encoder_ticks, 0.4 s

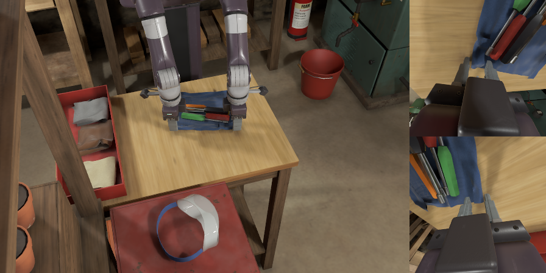R joints -8 75 8 64 4 38 -69, 522 -114 825, -11 3 -99, 95 -29 -11, 33. L joints -11 90 -2 44 0 53 -88, 573 93 826, -10 2 -99, -98 14 10, 37. Torso joints 812. Base. Camera 1555 -219 1874, -66 14 -74, 23 97 -3
1957,2903,2143,2780,2094,2481,1269,33,1928,3068,2029,2553,2049,2654,1048,37,812,0,0,2048

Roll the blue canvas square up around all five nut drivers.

1956,2921,2142,2765,2094,2478,1269,33,1928,3091,2025,2531,2049,2655,1048,37,812,0,0,2048
